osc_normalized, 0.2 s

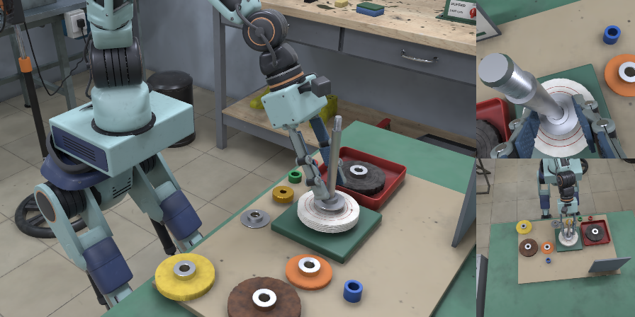R 570 4 113, 50 0 -86, -1 -100 -1, 45. Base. Camera 922 -691 630, -53 67 -53, 78 62 0

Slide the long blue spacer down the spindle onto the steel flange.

[-0.176, -0.032, 0.059, 0.000, 0.000, 0.000, 0.39, 0.000, 0.000, 0.000]
